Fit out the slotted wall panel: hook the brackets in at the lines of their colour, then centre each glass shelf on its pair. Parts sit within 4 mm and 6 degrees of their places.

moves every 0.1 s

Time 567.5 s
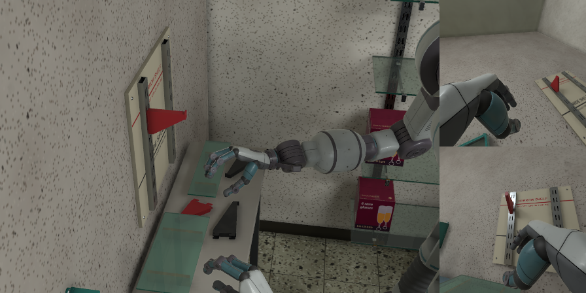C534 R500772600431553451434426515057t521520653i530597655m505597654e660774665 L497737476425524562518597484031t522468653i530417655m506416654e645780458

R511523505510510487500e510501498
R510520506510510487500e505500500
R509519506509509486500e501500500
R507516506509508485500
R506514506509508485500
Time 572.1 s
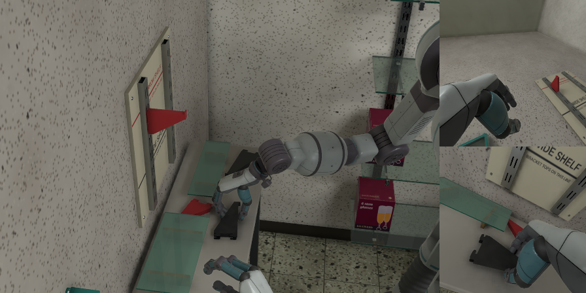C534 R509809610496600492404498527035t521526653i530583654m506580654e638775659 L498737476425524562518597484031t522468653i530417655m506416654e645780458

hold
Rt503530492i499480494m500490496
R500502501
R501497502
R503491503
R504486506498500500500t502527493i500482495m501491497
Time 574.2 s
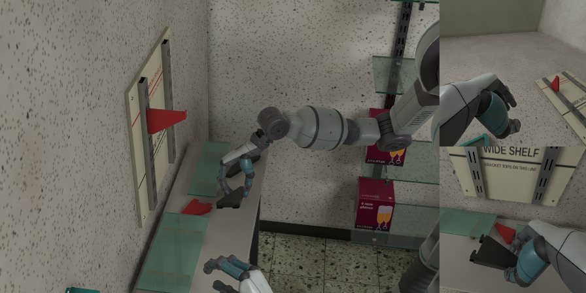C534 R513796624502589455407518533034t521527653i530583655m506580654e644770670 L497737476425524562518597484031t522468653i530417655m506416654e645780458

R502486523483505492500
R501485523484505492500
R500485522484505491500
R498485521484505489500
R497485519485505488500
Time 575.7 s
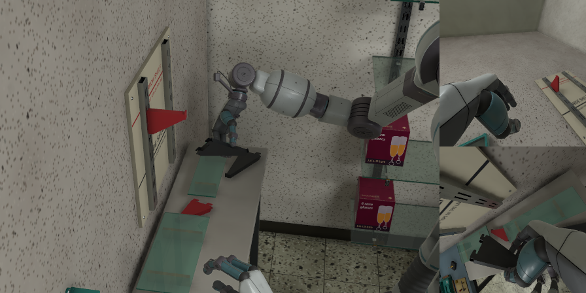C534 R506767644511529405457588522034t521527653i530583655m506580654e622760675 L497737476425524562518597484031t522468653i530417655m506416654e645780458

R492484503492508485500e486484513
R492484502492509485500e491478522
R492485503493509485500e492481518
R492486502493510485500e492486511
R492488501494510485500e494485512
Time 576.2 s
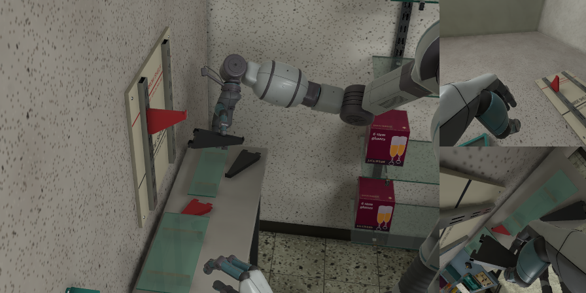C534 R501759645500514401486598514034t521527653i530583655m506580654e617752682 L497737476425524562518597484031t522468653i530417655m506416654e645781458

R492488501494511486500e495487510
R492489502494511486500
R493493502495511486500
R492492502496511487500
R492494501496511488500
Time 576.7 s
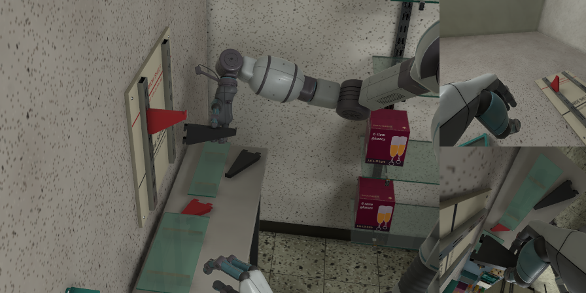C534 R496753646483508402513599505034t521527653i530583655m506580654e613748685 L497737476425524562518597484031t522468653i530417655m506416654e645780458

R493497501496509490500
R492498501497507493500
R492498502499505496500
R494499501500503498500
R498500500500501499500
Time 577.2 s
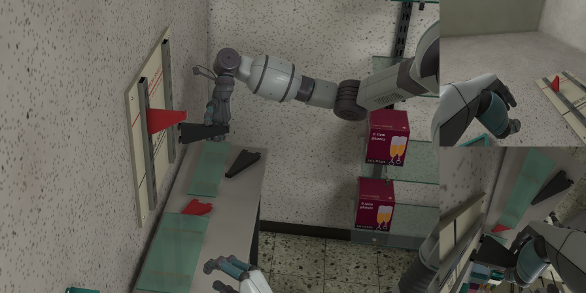C534 R492753646473506404523597500034t521527653i530583655m506580654e611747683 L497737476425524562518597484031t522468653i530417655m506416654e645780458

hold
hold
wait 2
R496501503500500501500
R492501504
R491500503501500501500
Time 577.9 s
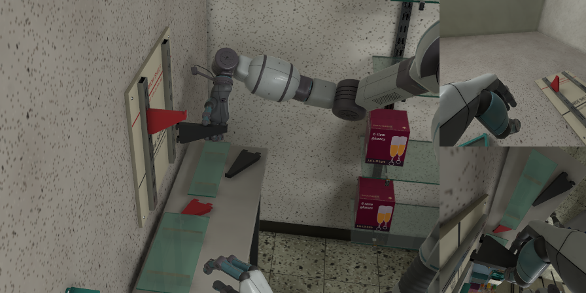C534 R490753647474506404522597500034t521527653i530583655m506580654e610747683 L498737476425524562518597484031t522468653i530417655m506416654e645780458

R492500502
R492500501
R493500501
R495500501
hold
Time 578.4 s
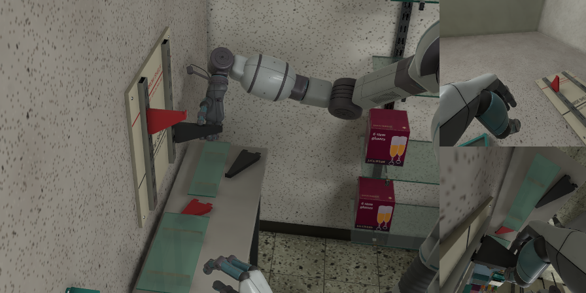C534 R487753648474507404522598501034t521527653i530583655m506580654e606745682 L497737476425524562518597484031t522468653i530417655m506416654e645780458

hold
hold
R496500501
R492499501
R493499501500500499500
R496501500
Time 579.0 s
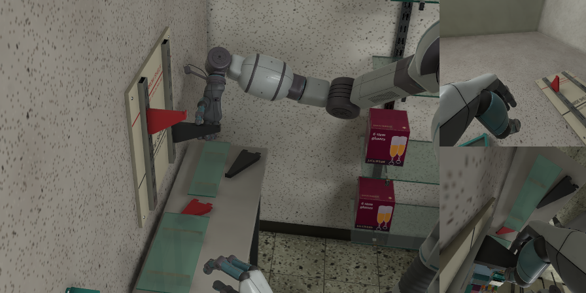C534 R485753648474507404523597501034t521527653i529583655m506580654e604744682 L498737476425524562518597484031t522468653i530417655m506416654e645780458

R498504500
R498508500499500499500
R499510501
R500509500
R503505500501501501500
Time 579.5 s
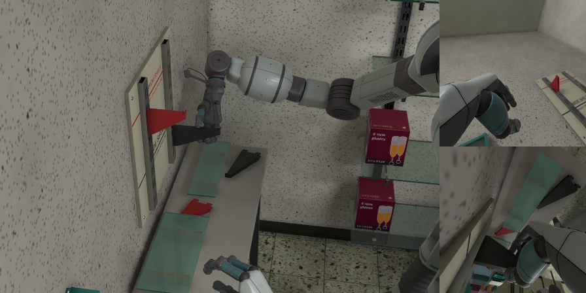C534 R485756648474506404524597500034t520527653i529583655m506580654e604745681 L497737476425524562518597484031t522468653i530417655m506416654e645780458

R504502499
hold
R503501500
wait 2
R501500500500499500500t501523495i500486496m500493498
R500499501t500508499i500495499m500498499
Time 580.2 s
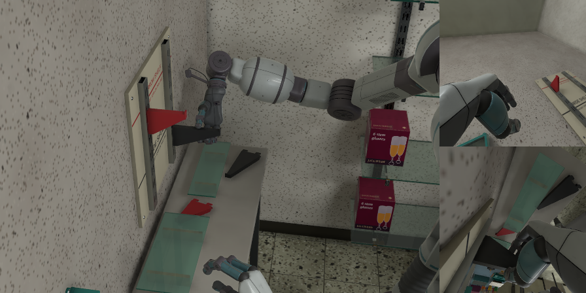C534 R485756648474507404522597501034t521527653i530583655m506580654e605746681 L497737476425524562518597484031t522468653i530417655m506416654e645780458

R500499501t500499500i499500500m500501500
R500499500500500500500i500501500
Rm500501500
R500500500t500500499i500501500m500501500
Rt500497500i500502500m500503500
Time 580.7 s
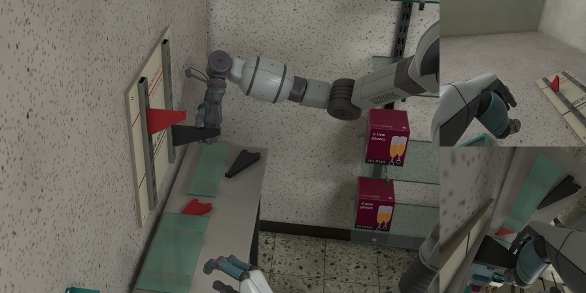C534 R485756648474507404522597501039t521524653i530586655m506582655e605745681 L497737476425524562518597484031t522468653i530417655m506416654e645780458

Rt500494500i500507500m500509500
Rt500493500i500511499m500513500
Rm500511500
Rt500498500i500505500
Rt500502500i500500501m500501500
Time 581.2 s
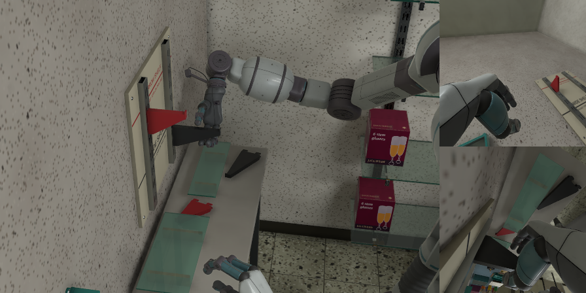C534 R485756648474507404522597501059t521517653i530597654m506596655e605745681 L497737476425524562518597484031t522468653i530417655m506416654e645780458

R501500502t500499500i500502500m500503500
R503500505t500499500
R507500510
R511499514
R513501516501501502500
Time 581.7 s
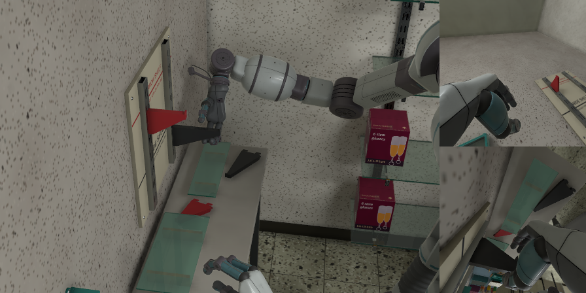C534 R489756653473507404522598501061t521517653i530599654m506599655e607745683 L497737476425524562518597484031t522468653i530417655m506416654e645780458

R512505514502501506500
R509509510503502510500
R506511506504503514500
R505511504506503517500
R504512502507504518500
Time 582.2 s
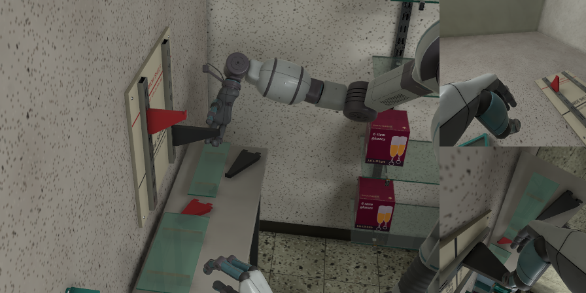C534 R492761657468508406499600509061t521517653i530599654m506599655e620750686 L497737476425524562518597484031t522468653i530417655m506416654e645780458

R504513500507504517500
R503516499507504517500
R501517497508505517500
R500517495509505517500
R499517492509505516500
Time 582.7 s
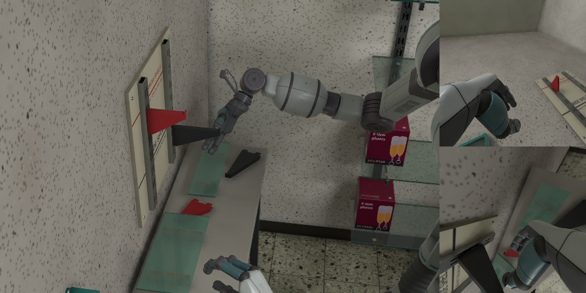C534 R493769656459511409470592525061t521517653i530599654m506599655e635759682 L497737476425524562518597484031t522468653i530417655m506416654e645780458

R498517490510505515500
R497518487511505515500
R496517485512506515500
R494517483512506514500
R492515480513506512500
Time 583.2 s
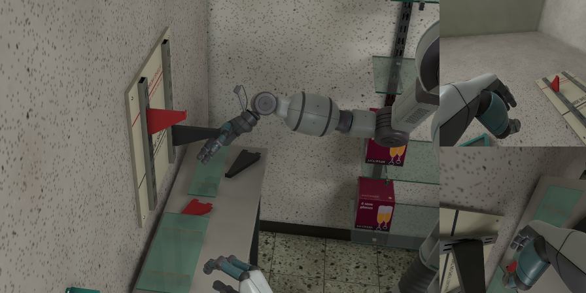C534 R490778649448518416451574546061t521517653i530599654m506599655e645767673 L498737476425524562518597484031t522468653i530417655m506416654e645780458

R491514477514506511500
R490513475515506511500
R489511473515505509500
R487508472516505508500
R487506470517505506500
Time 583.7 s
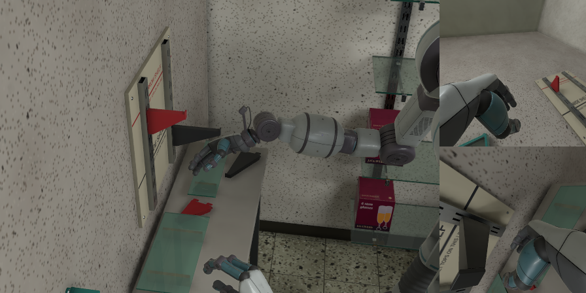C534 R484785636437530428445549568061t521517653i530599654m506599655e646776659 L498737476425524562518597484031t522468653i530417655m506416654e645780458

R487505469518505505500
R486502470519504503500
R487500471519504501500
R488498473519503499500
R489498475518502497500e480504477
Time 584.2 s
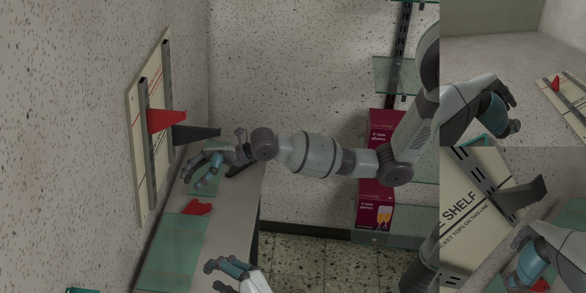C534 R477786622433551446448521583061t521517653i530599654m506599655e640782640 L497737476425524562518597484031t522468653i530417655m506416654e645780458

R490496479518501495500e479500486
R492497482518500494500e479498490
R493496484518499493500e478497494
R495500487518499492500e478495498
R497500489517498491500
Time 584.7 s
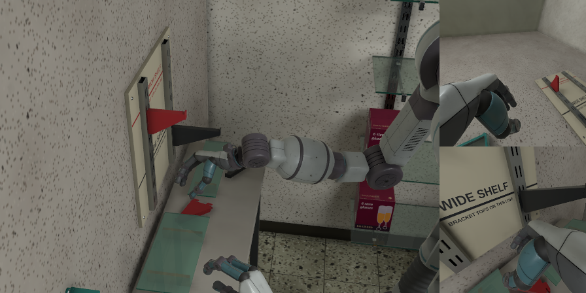C534 R474786615441573466449499586061t521517653i530599654m506599655e629782635 L497737476425524562518597484031t522468653i530417655m506416654e645781458

R497499492516497490500
R499503494515496489500
R499503496515496489500
R500503497515495488500
R500504498514494488500
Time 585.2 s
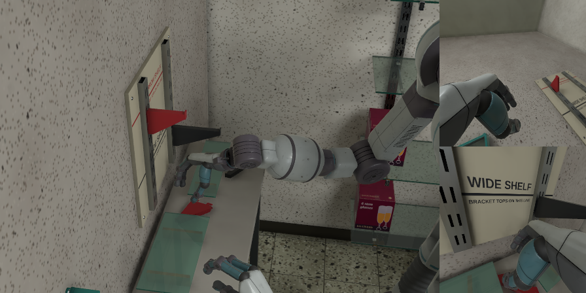C534 R474787613459590484441487579061t521517653i530599654m506599655e618777637 L497737476425524562518597484031t522468653i530417655m506416654e645780458

R500506499514494488500e479489510
R500508499514494487500
R500508500513494487500
R499509499512493487500
R499509499511493489500
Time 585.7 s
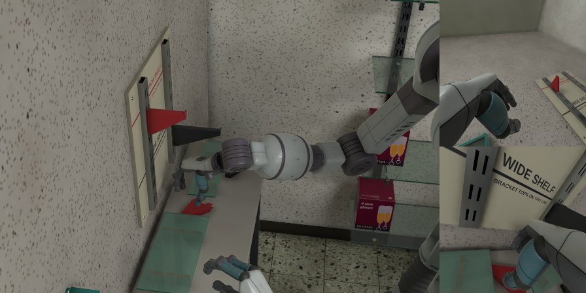C534 R475792614481598504429484568061t521517653i530599654m506599655e608772641 L497737476425524562518597484031t522468653i530417655m506416654e645781458

R499508499510494490500
R500507499508496491500
R499506498506496493500
R499504499503497496500
R500502500501499498500
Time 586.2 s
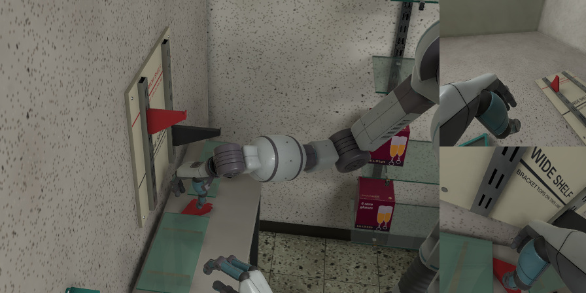C534 R476795614493599514422486561061t521517653i530599654m506599655e602769641 L497737476425524562518597484031t522468653i530417655m506416654e645780458

hold
hold
R500501500
R499506499499501498500
R499513499497502496500
R499521500495502494500
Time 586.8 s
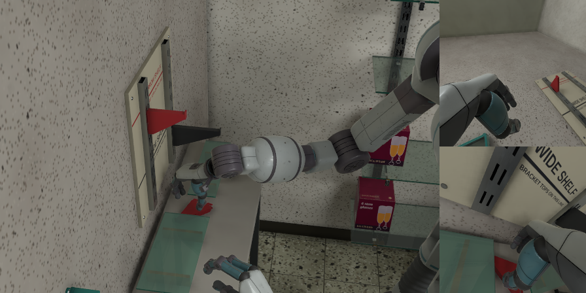C534 R476798614496599512423489563061t521517653i530599654m506599655e601769639 L498737476425524562518597484031t522468653i530417655m506416654e645780458

R499525501494501493500e496499496
R499524501496500495500e497499498
R499518501
R500513499
R500507499
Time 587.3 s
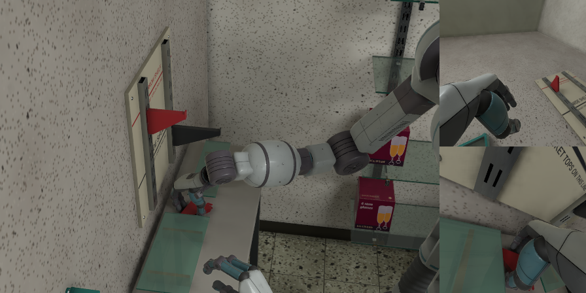C534 R476809614503600507423498564061t521517653i530599654m506599655e601769638 L497737476425524562518597484031t522468653i530417655m506416654e645780458

hold
hold
hold
Rt501500501
Rt501502501i500498501m500498500
R500500501t501505500i500495500m500495500
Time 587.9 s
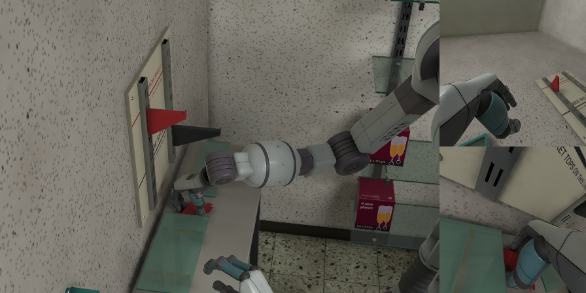C534 R476809614503600506423498564060t521518654i530598655m506598655e601769638 L498737476425524562518597484031t522468653i530417655m506416654e645780458

R499499501i500495500m500495500
Rt500505500i500494500m500495500
Rt500504500i500495500m500495500
R500500500t500504500i500495500m500495500
R500501500t500504500i500495500m500495500
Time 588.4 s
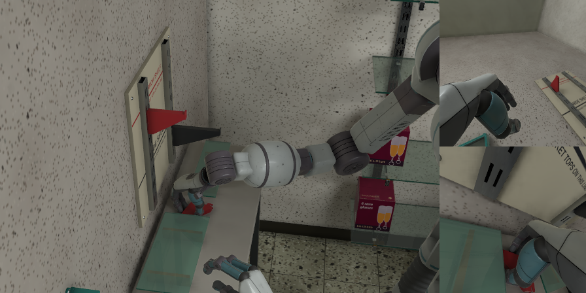C534 R475809614503600506423498564045t521524653i530589655m506590655e601769638 L497737476425524562518597484031t522468653i530417655m506416654e645780458

Rt500504500i500495500m500498500
Rt500499500i500495500m500500499
Ri500495500
Ri500495500
Rt500506499i500497499m500499500
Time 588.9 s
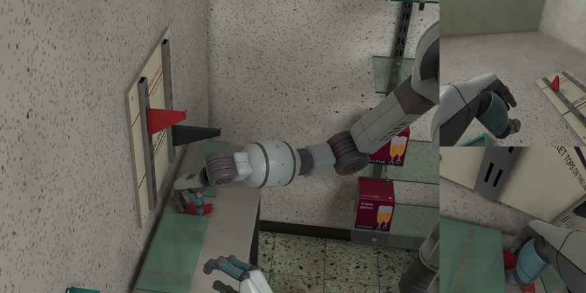C534 R475809614503600506423498564042t521523653i530582655m506589654e601769638 L497737476425524562518597484031t522468653i530417655m506416654e645780458

Rt501518497i500492497m500495499
Rt502529493i500486495m500492498
Rt503530492i500483494m500491497
Rt503526494i499484496
R501500500t502520496i499487497m500493498
R503497499
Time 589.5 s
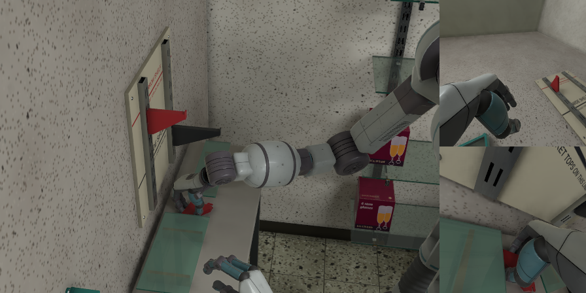C534 R475809614503600506423498564038t521527653i530582654m505589654e601769638 L497737476425524562518597484031t522468653i530417655m506416654e645780458

R505495498
R509495498
R514497498
R520499497t502522495i500486496m501492498
R522499496t502525494i500484495m501491498
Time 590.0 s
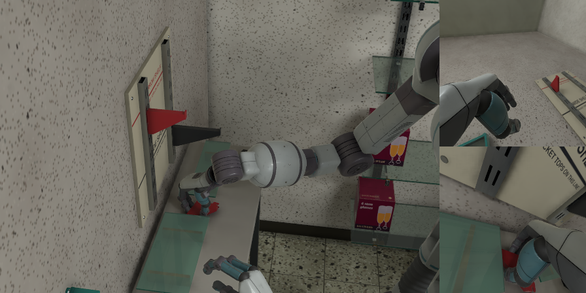C534 R481807613502600506423498563038t521527653i530582654m506589654e605771639 L497737476425524562518597484031t522468653i530417655m506416654e645780458

R524500496t503528493i500483495m501490498e517506507
R525500496t503529492i499482494m500490497
R526500496
R527501495
R527500495
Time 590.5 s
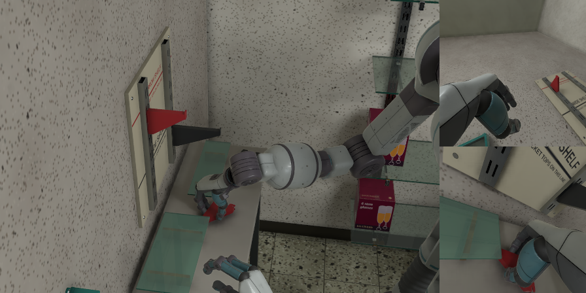C534 R495807610502600507423498564037t521527653i530582654m506588654e615775642 L497737476425524562518597484031t522468653i530417655m506416654e645780458

R528500495
R529501495e520505507
R527499496
R518489497500500500500
R509480498500500501500
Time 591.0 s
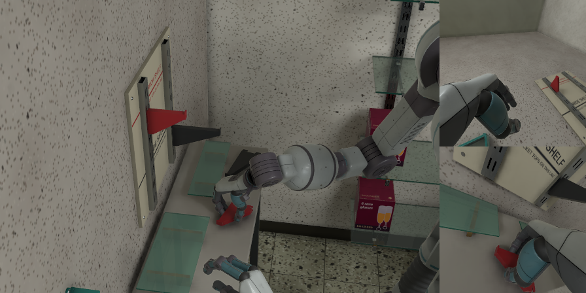C534 R508805608502600507423497563037t521527653i530582654m506588654e625778644 L498737476425524562518597484031t522468653i530417655m506416654e645780458

R503479499500498505500
R502485500499496508500
R502493500499497506500
hold
hold
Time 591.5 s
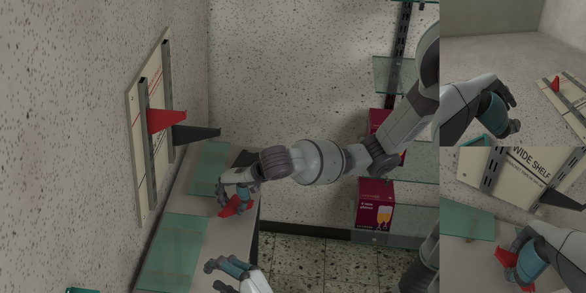C534 R509798608493600506421491560037t521527653i530582654m506588654e629778647 L498736476425524562518597484031t522468653i530417655m506416654e645780458

hold
hold
hold
R501495500500498504500
R501490501499495509500
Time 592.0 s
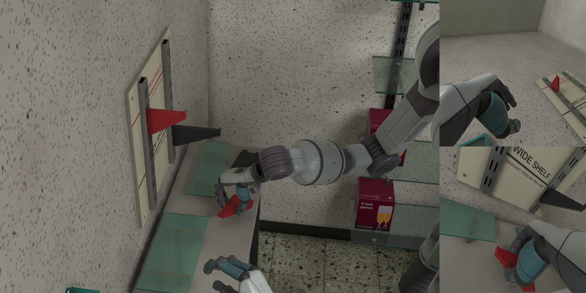C534 R509798608491599506420489560037t521527653i530582654m506588654e629778648 L497737476425524562518597484031t522468653i530417655m506416654e645780458

R501485501499494513500e520497520
R501482502498493515500
R501480501497492516500
R499480502496491517500
R498479503496491517500
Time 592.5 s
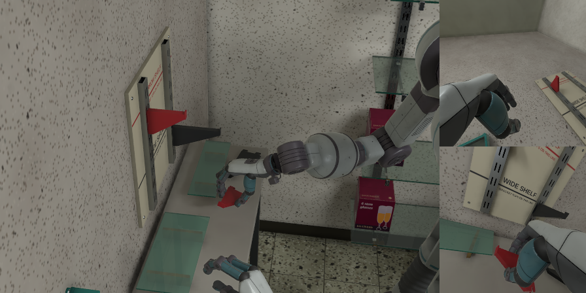C534 R507789608465594499418470550037t521527653i530582654m506588654e641775658 L497737476425524562518597484031t522468653i530417655m506416654e645780458

R498478503496491516500
R498477503496490516500e521489525
R497477504495490516500e520488525
R496477506495490516500e520488523
R496476506494489516500
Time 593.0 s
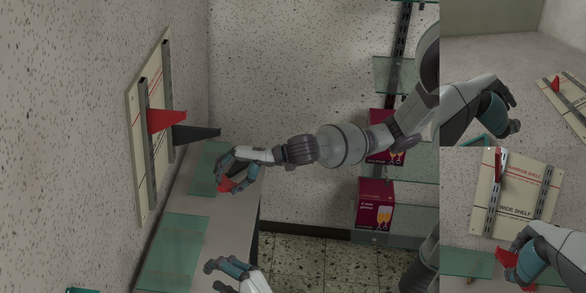C534 R505776609441579484422450539037t521527653i530582654m506588654e652770670 L497737476425524562518597484031t522468653i530417655m506416654e645780458

R496475507494489515500
R495475507494489515500
R494475508495489515500
R494475509494489514500
R494473511494488514500
